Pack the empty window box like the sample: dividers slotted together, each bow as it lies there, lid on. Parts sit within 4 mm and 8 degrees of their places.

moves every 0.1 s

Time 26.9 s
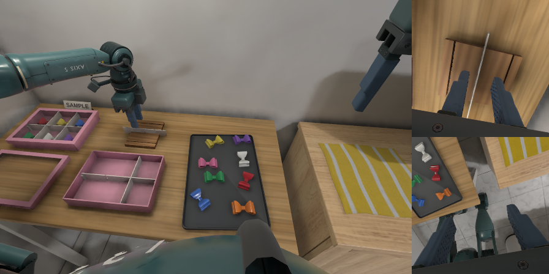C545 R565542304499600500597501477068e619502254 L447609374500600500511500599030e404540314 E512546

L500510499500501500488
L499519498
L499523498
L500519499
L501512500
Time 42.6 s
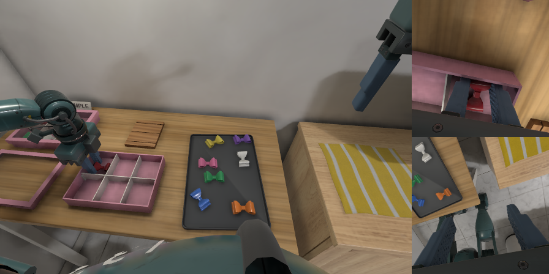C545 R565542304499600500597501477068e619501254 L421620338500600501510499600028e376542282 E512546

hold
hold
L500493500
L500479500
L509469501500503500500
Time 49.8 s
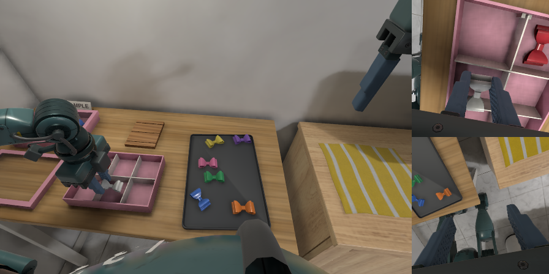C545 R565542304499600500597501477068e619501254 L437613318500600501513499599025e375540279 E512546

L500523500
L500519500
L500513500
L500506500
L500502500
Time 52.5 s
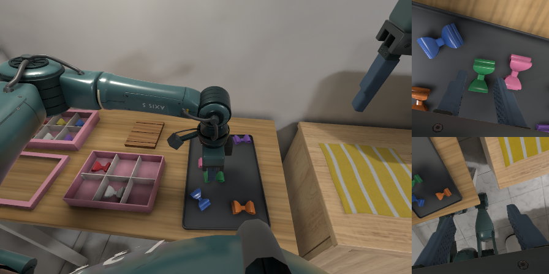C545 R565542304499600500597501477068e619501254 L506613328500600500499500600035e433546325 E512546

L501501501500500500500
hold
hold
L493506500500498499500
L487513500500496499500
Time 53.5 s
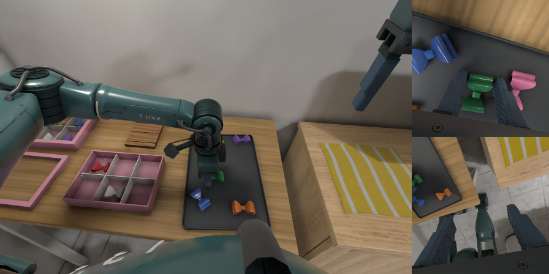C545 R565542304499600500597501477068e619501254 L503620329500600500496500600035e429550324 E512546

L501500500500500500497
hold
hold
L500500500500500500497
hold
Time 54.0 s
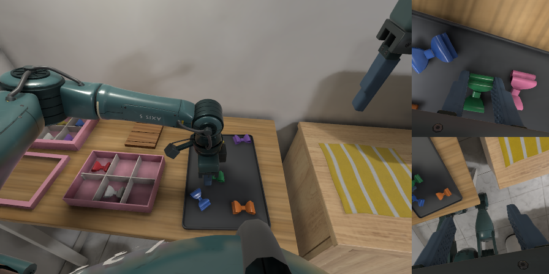C545 R565542304499600500597501477068e619501254 L503620329500600500496500600030e430550324 E512546

hold
hold
L500500500500500500497
L500500500500500500496
hold
hold
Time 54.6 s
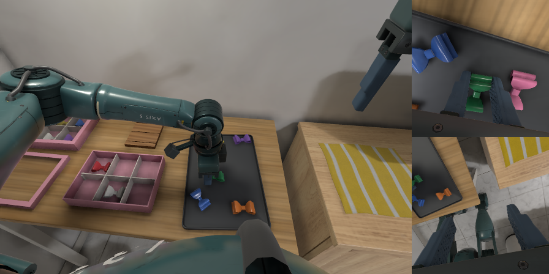C545 R565542304499600500597501477068e619501254 L503620329500600500496500600026e430550324 E512546

L499486500
L495473500
L479468500500501500500
L459471500500502500500
L444481499500503500500
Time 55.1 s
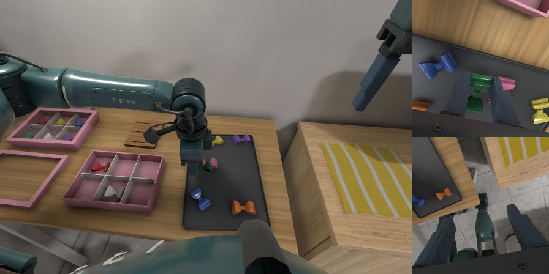C545 R565542304499600500597501477068e619501254 L491607329501600500498500600026e420544322 E512546

L438494498500503500500
L436500498500503501500
L434501498499503501500
L435500497499503501500
L435500496500503500500
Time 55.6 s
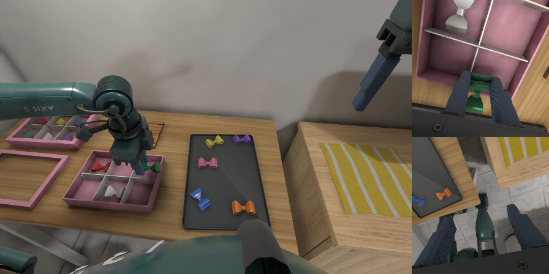C545 R565542304499600500597501477068e619501254 L461607328500600500503500600026e391541303 E512546

L435500495500503500500
L435500493500503501500
L438500488500503501500
L443501483500503501500
L457503483
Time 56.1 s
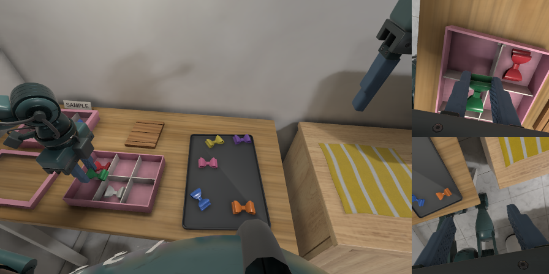C545 R565542304499600500597501477068e619501254 L425607322500600501509499600026e373539273 E512546

L470505487500501500500
L485504494
hold
L500500500
hold
L500501500
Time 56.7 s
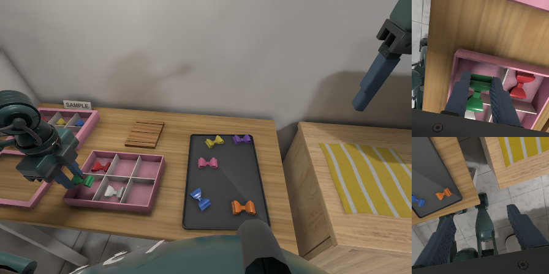C545 R565542304499600500597501477068e619501254 L420608319500600501509499600026e370538264 E512546

L500509501
L499518501500500501500
L499523501
L500523500
L501518500
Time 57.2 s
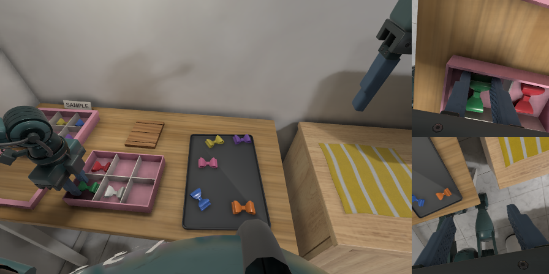C545 R565542304499600500597501477068e619501254 L420618320499600500509500600026e371539267 E512546

L500512500
L500506500
hold
hold
hold
L500500500500500500510
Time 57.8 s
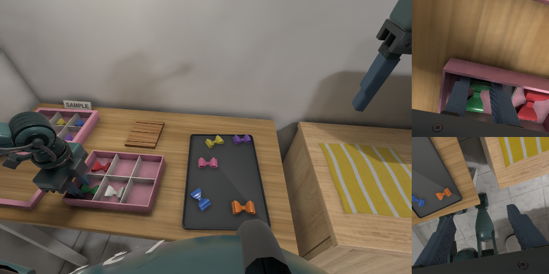C545 R565542304499600500597501477068e619501254 L420620320499600501509499600026e371539268 E512546

hold
hold
hold
L500492500
L500479500
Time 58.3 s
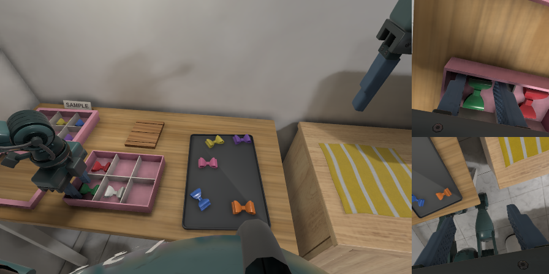C545 R565542304499600500597501477068e619501254 L420618320499600501509499600036e371539268 E512546

L508469504500499500500
L523467512500496500500
L540475520499494500500
Re500500500 L553489526499492500500e522501558
L559499529500491500500
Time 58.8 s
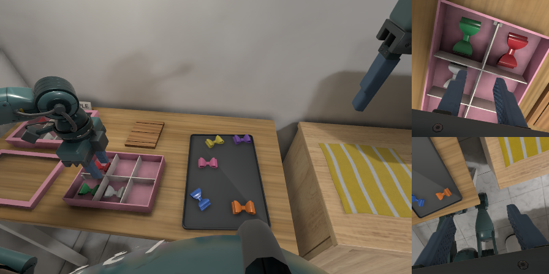C545 R565542304500600500597501477068e619501254 L438607328500600500500500600036e376540282 E512546

L561501531501491500500
L561502530500491500500
L560502530500490500500
L561502530501490499500
L561502530501491499500e555503540
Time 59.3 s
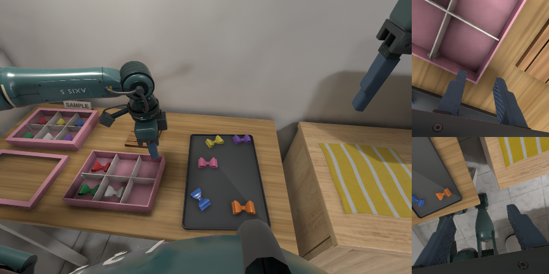C545 R565542304500600500597501477068e619501254 L470607344500600500482500598036e400541311 E512546

L561502530500491500500e558502535
L561502530500491500500e560502529
L560504530501491499500
L558506530501491499500
L548510525501493500500
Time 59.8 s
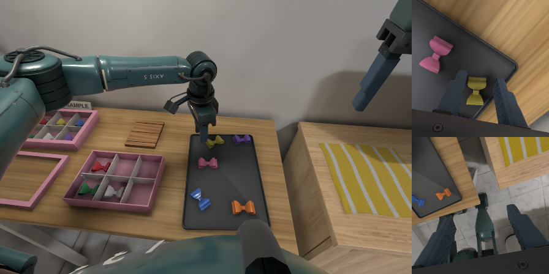C545 R565542304500600500597501477068e619501254 L502609359500600499466501594036e432543325 E512546

L532515516501495500500
L517515509
hold
L501502502
hold
hold
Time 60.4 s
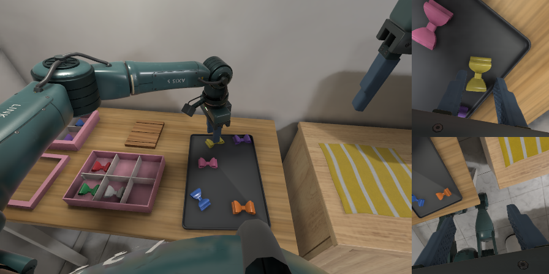C545 R565542304499600500597501477068e619501254 L508613362500600500464500593036e444546326 E512546

L496503497500496500500
L493506495500493499500
L492509495500493499500
L494511496500495500500
L497513497
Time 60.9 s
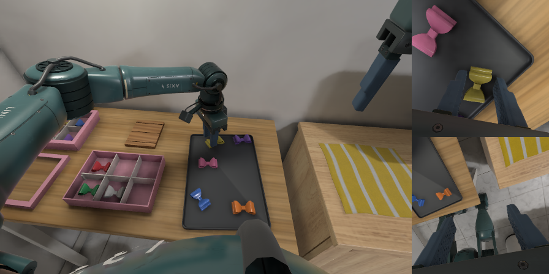C545 R565542304499600500597501477068e619501254 L506617360500600500455500589036e440548326 E512546

L499513499
L500508500
L500503500
hold
L500500500500500500497
L500500500500500500496
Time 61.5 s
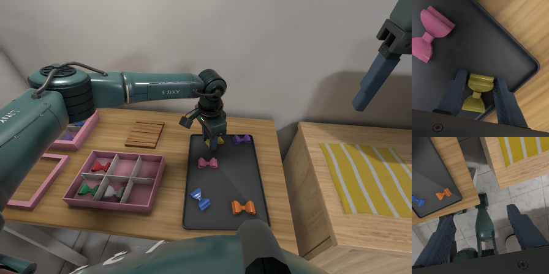C545 R565542304499600500597501477068e619501254 L505620360500600500455500589035e441550325 E512546

hold
L500500500500500500497
hold
hold
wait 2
L500500500500500500497
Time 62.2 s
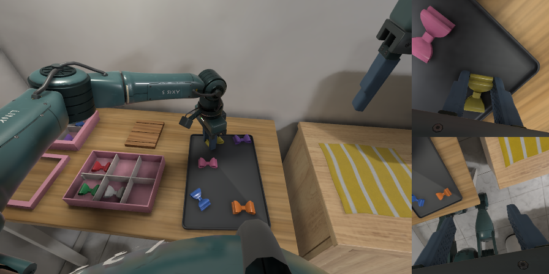C545 R565542304499600500597501477068e619501254 L505620360500600500455500589029e441550325 E512546

L500500500500500500496
hold
hold
hold
L500487500
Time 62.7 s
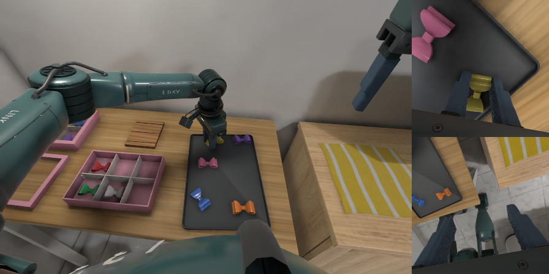C545 R565542304499600500597501477068e619501254 L505620360500600500455500589025e441550325 E512546

L496473499500501500500
L480467494500505500500
L462470486500510500500
L448482481500514500500
L442493478499515500500
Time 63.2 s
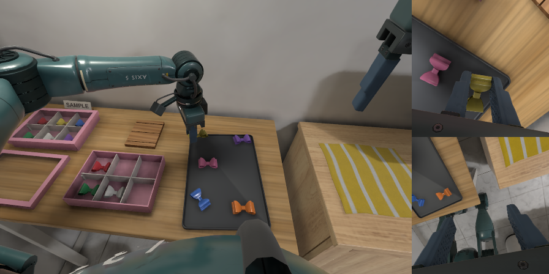C545 R565542304499600500597501477068e619501254 L489607354500600501469499595025e424542323 E512546

L438499477499515500500
L437500477499515500500
L437501477499515500500e446494465
L439501477499515500500
L439501477500515500500
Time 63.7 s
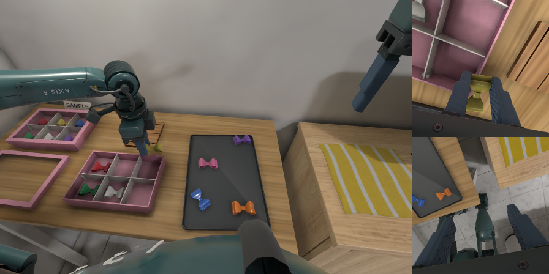C545 R565542304499600500597501477068e619502254 L456607343501600500496500600025e395541307 E512546

L443501479500514501500
L457503484499510501500
L471505489499507501500
L485504494
hold
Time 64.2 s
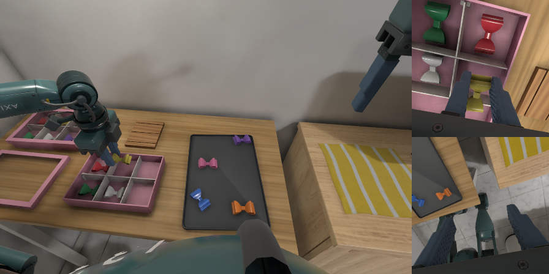C545 R565542304499600500597501477068e619502254 L439609336500600500510500600025e381540290 E512546

hold
hold
L500500501
L500502501
L500509501500501500500
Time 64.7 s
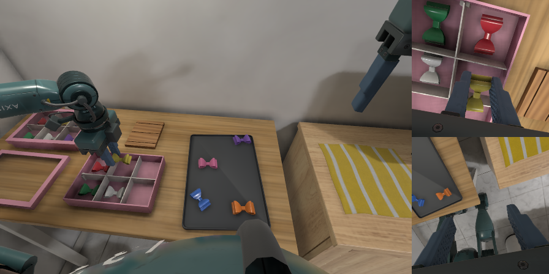C545 R565542304499600500597501477068e619502254 L439609337500600500510500600025e381540291 E512546

L501518500500502500500
L501523500
L500523500
L500518500
L500512500
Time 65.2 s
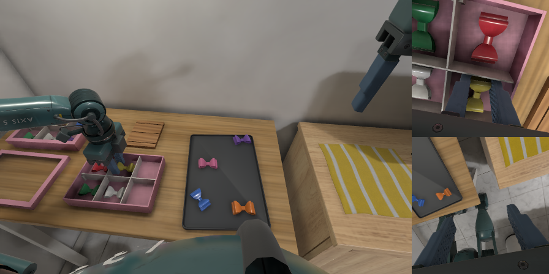C545 R565542304499600500597501477068e619502254 L439619337500600500511500599025e382543292 E512546

L500507500
hold
hold
hold
L500499500500500499511
hold
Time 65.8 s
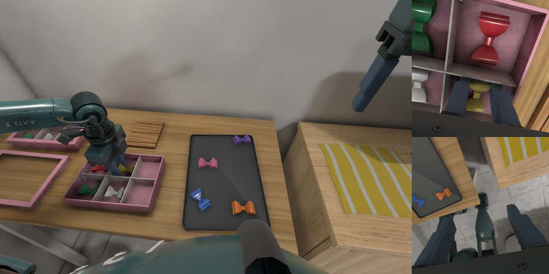C545 R565542304499600500597501477068e619502254 L439621337500600500511500599029e382544292 E512546

L500500500
hold
L500493500
L500479500
L508469496501503500500
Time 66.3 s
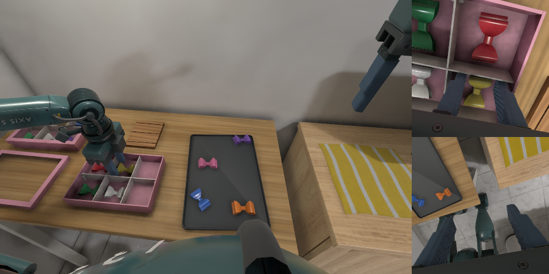C545 R565542304499600500597501477068e619502254 L439619337501600500511500599036e382543292 E512546

L523467490500510500500
L540475482500516501500e512493519
L552489477500521501500e522495530
L559499473499523500500
L560502472499523500500
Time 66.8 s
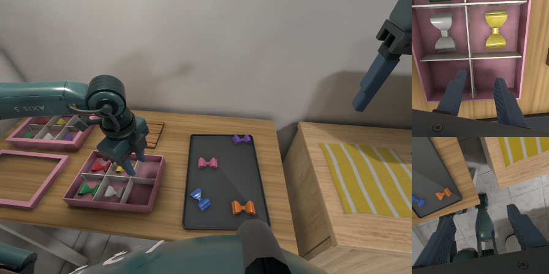C545 R565542304499600500597501477068e619501254 L460607327500600500540500592036e390540302 E512546

L560502473500523500500
L561502473500524499500
L560504473499524499500e556505534
L558506473499523499500e560505529
L548510478500519500500e552508521
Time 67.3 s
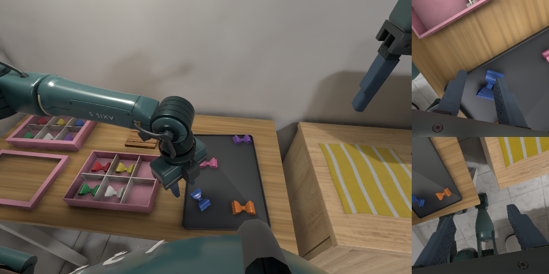C545 R565542304500600500597501477068e619502254 L492609312500600500574500567036e418543321 E512546

L532515485500512499500e536510511
L517514493500506499500
L506507497
hold
hold
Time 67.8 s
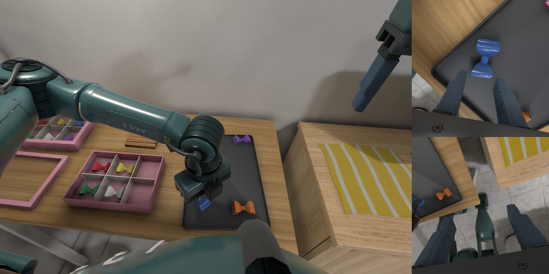C545 R565542304499600500597501477068e619502254 L501614308500600500582500557036e428546324 E512546

hold
L501507501500498500500
L501514502500497500500
L500517502499497500500
L500514501
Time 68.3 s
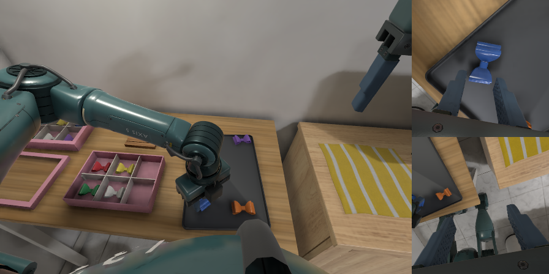C545 R565542304499600500597501477068e619502254 L501618309500600500580500560036e429549324 E512546

L500509500500500500500
hold
hold
L500500500500500500497
hold
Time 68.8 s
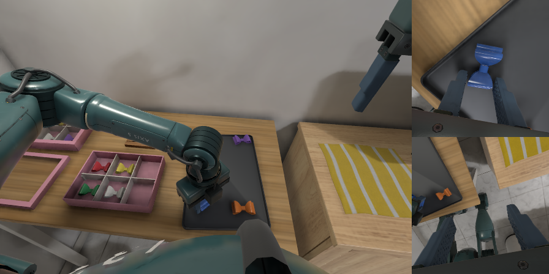C545 R565542304499600500597501477068e619502254 L501621309500600500580500560033e429550323 E512546

L500500500500500500497
hold
L500500500500500500497
hold
hold
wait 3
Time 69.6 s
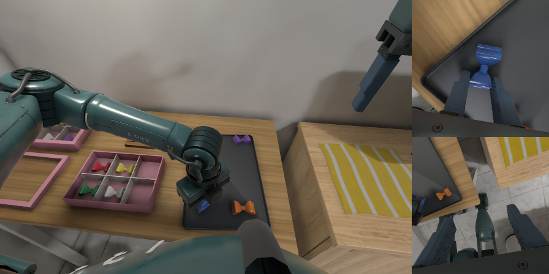C545 R565542304499600500597501477068e619502254 L501621309500600499580500560027e429550323 E512546

L500500500500500500497
L500500500500500500496
L500500500500500500509
L500500500500500500497
hold
hold
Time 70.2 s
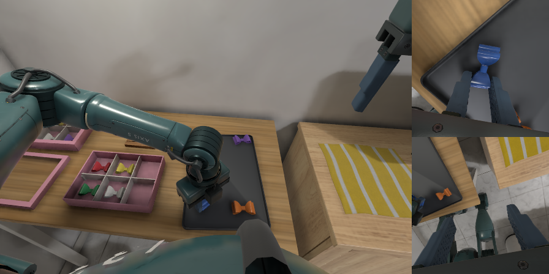C545 R565542304499600500597501477068e619502254 L501621309500600499580500560023e429550323 E512546

hold
hold
L500486500
L497472502500498500500
L487468510500490500500
L476473517500480500500
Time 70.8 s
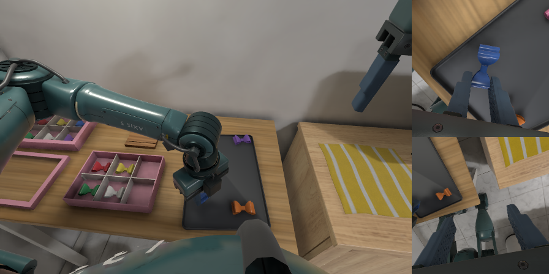C545 R565542305499600500597501477068e619502255 L499612310500600500577500564023e425546323 E512546

L467483524500475500500
L462493527500473500500
L460499529500473501500
L460501528501473501500
L461501527501474501500
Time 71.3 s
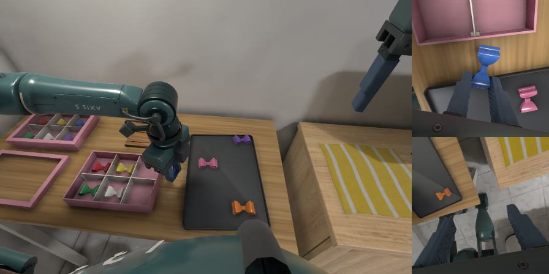C545 R565542304499600500597501477068e619502254 L480607324500600500538500593023e406543315 E512546

L463501526500475500500e472494481
L470503521500481500500e482496486
L479505516500488500500
L489504508
hold
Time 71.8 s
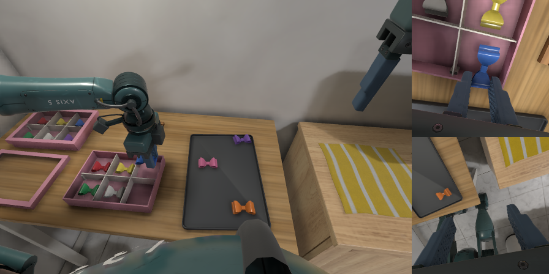C545 R565542304499600500597501477068e619501254 L466608334501600500510500600023e396542308 E512546

L500500500501500501500
hold
L500500500500500500500
L500500500
L500501500
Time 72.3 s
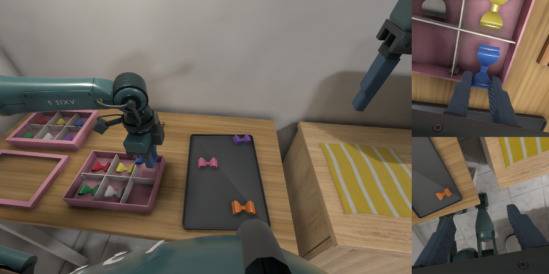C545 R565542304499600500597501477068e619501254 L466608334500600500509500600023e396542308 E512546

L500509498500502500500
L500517497500504500500
L500523498
L500523499
L500519500
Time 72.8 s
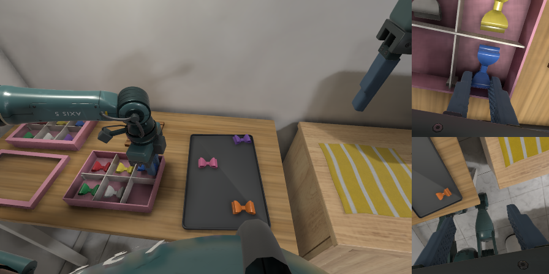C545 R565542304499600500597501477068e619501254 L466616333500600500513500599023e397545308 E512546

L500513500
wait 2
L500500500
hold
L500500500500500500513
hold
